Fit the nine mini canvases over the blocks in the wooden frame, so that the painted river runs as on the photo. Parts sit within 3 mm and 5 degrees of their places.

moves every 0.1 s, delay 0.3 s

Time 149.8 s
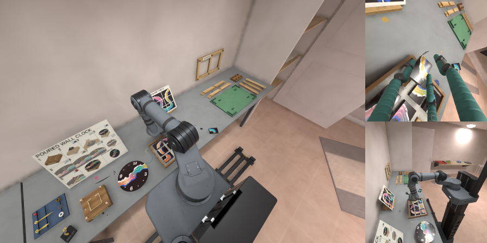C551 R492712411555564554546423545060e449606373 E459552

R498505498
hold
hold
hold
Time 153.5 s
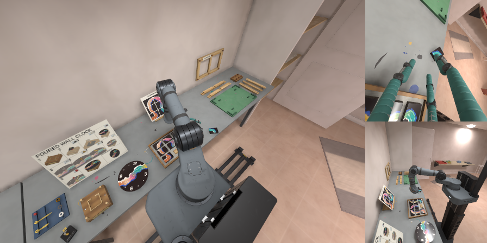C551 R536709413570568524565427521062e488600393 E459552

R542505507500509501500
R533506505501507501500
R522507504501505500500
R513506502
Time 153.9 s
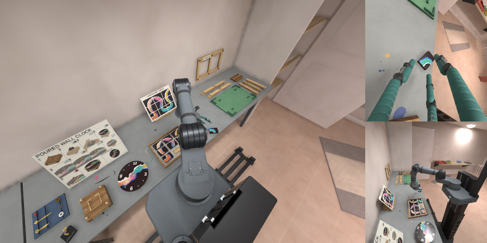C551 R557711416572569512568427511062e507603396 E459552

R505503501500500500500
hold
R499500500
hold
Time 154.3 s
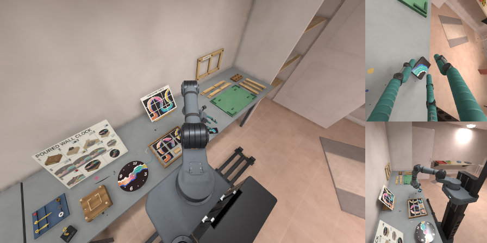C551 R566713417572569507569427507062e513606396 E459552

hold
hold
R499500501
hold
hold
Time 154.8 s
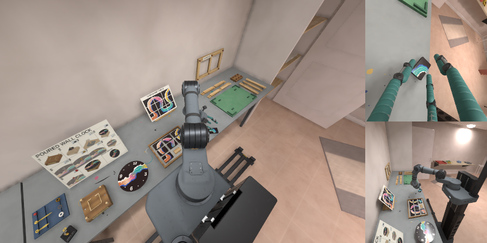C551 R566713418572569508569428507062e513606396 E459552

hold
R508511493500501500511
R515522488
R515524490
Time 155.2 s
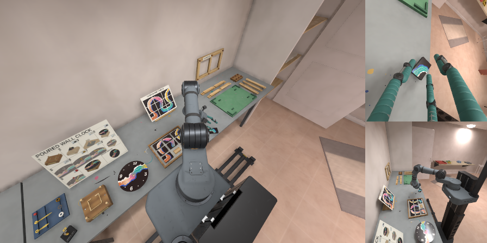C551 R566713418572569508569428507062e513606396 E459552

R509518497
R504512500
R502508500
R502504500
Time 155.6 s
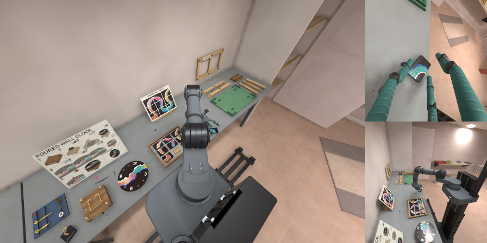C551 R571722414572569507569428506073e517614396 E459552

hold
hold
hold
R500500501500500500484
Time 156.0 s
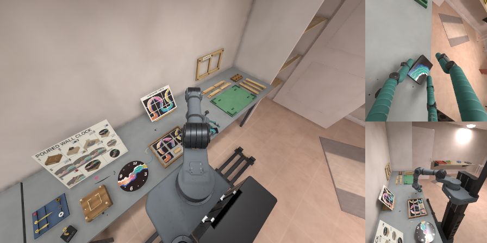C551 R572724415572569507569428506073e518616396 E459552

hold
R501500500
hold
hold
R500498500
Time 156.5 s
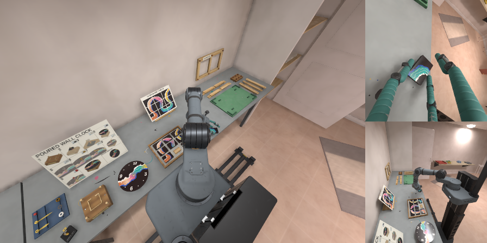C551 R572724415572569507569428506062e518616396 E459552

R499492500500499500500
R496485500500497500507
R488482502500490500500
R480482502500483500500
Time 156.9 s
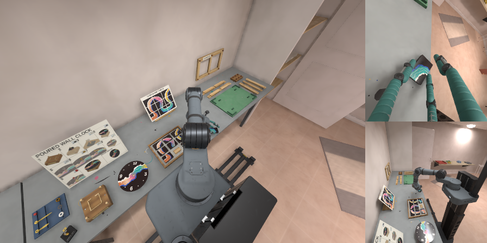C551 R572723415572569507569428506060e518614396 E459552

R473485503500478499500
R470489503499476499500
R469492503499474500500
R469493503500474500500
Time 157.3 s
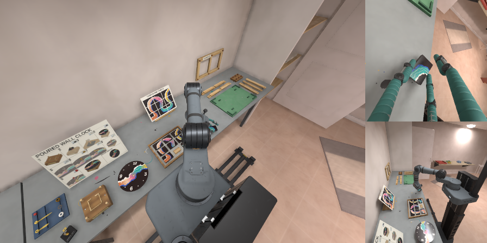C551 R566716415569569521567428519060e513606396 E459552

R469494502500474500500e489500495
R469495502500474500500e492502494
R471496501500473501500
R471496500500473501500
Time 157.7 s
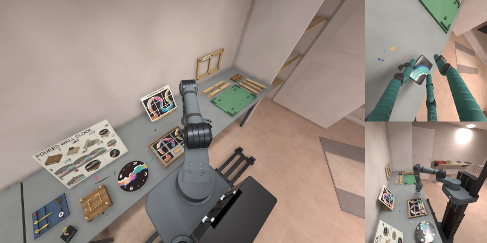C551 R552712417557569545554427543060e508604395 E459552

R471497499500473500500
R472498499500474500500
R473497498500474500500
R474497496500473500500
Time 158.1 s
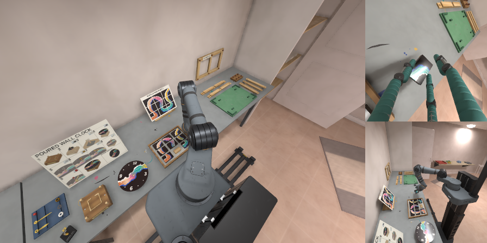C551 R539710417534569564533428561060e509606394 E459552

R475498495500473500500
R476499494500473501500
R477499493500473501500
R478498491500473500500
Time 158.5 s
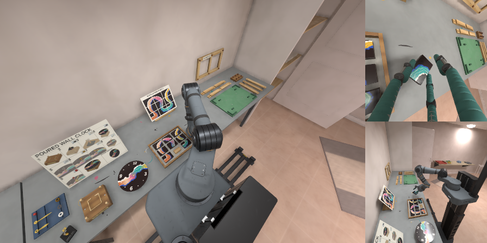C551 R527708415508569572507428569060e517608393 E459552

R479498490500473500500
R480499489500473500500
R481500488499473501500
R482500487499473501500
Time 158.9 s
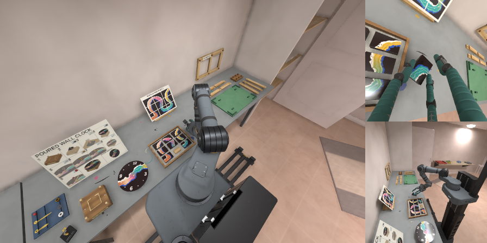C551 R516708412480569569480428566060e532606391 E459552

R484500485500472500500
R485501484500472500500
R486501483500473500500
R487501482500473499500
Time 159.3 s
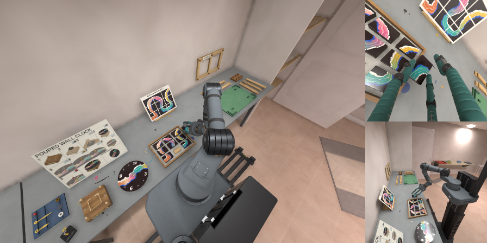C551 R507707406454569556457427554060e545602387 E459552

R488501481500473499500
R489502479500473499500
R490502478500473500500
R491502478500473500500
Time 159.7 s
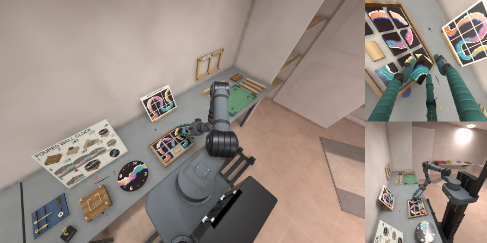C551 R501707398435569534439427532060e550599385 E459552

R491503477500473499500
R491503476500474499500
R491504474500474500500
R492504473500473500500
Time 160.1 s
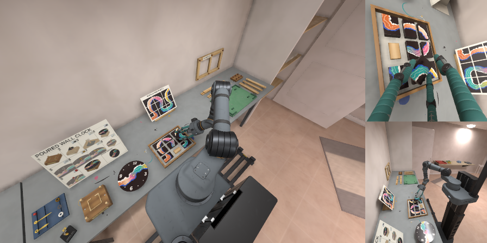C551 R496708388428569506432427506060e549599386 E459552

R493505473500473500500
R493506473500474500500
R493508475500476500500
R495509479500480500500
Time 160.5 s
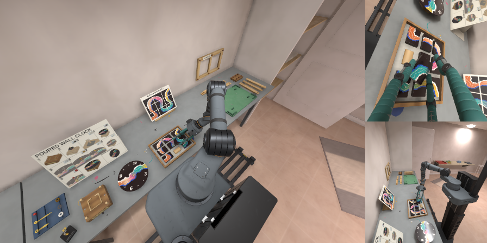C551 R493710377431569478434428479060e542601389 E459552

R497510485500486500500
R498510491500492499500
R499506496500496499500
hold
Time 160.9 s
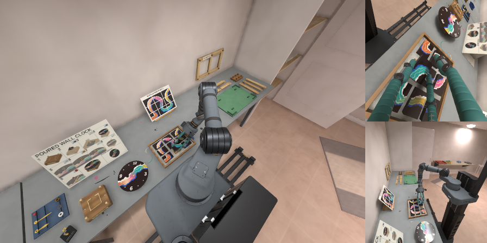C551 R490714368442569457445428459060e533605391 E459552

hold
hold
hold
R502504501500500501500
